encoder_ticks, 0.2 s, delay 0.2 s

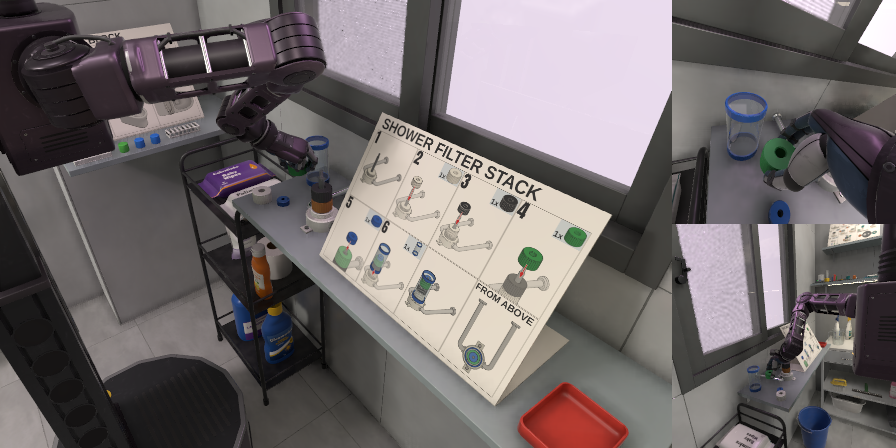R joints 99 26 -134 124 32 -80 168, 479 -85 84, 31 27 -91, 73 -68 5, 37, tips 13 12 104, 20 62 105, 5 62 105, -8 35 48, -18 35 43. Torso joints 726. Base. Camera -27 -880 587, 50 64 -58, 79 -61 -1
3173,2344,526,3460,2413,1134,3962,37,13,12,104,20,62,105,5,62,105,-8,35,48,-18,35,43,726,0,0,2048

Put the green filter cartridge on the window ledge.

3017,2331,567,3358,2305,1128,3931,23,15,29,101,19,53,104,5,54,103,-9,36,47,-18,36,42,727,0,0,2048
